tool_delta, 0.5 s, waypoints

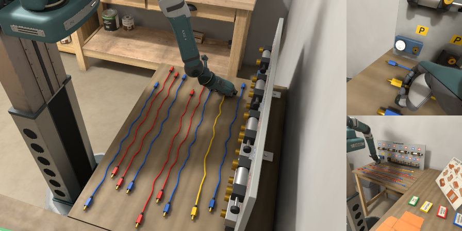R 227 878 1011, 18 89 42, 92 0 -40, 6, tips 18 32 106, 18 62 108, 6 43 74. Base. Camera 874, 0 71 71, 100 0 0

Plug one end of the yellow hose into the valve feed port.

R498499503500500500494t499505500i500495500m500500500 B500500500
